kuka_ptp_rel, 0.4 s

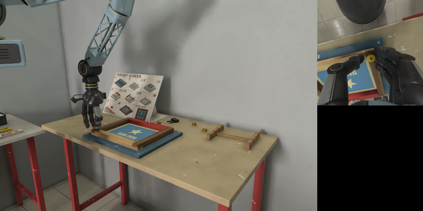R joints 20 71 40 134 66 -41 -158, 431 147 71, 0 2 -100, -7 100 2, 33, tips 0 -29 176, 30 28 178, 0 27 178, -30 28 178. Torso joints 790. Camera 168 -948 433, 48 84 -25, 86 -50 -2

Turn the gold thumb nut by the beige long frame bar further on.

PTP_REL {A1 1.71, A2 1.68, A3 1.83, A4 -0.13, A5 0.08, A6 -2.40, A7 8.70}
GRIP(24.7)
SET_thumb({thumb_x 0.0, thumb_y 4.8, thumb_z 0.0})
SET_index({index_x 0.0, index_y -5.1, index_z 0.1})
SET_middle({middle_x 0.0, middle_y -4.7, middle_z 0.0})
SET_ring({ring_x 0.0, ring_y -5.4, ring_z 0.0})
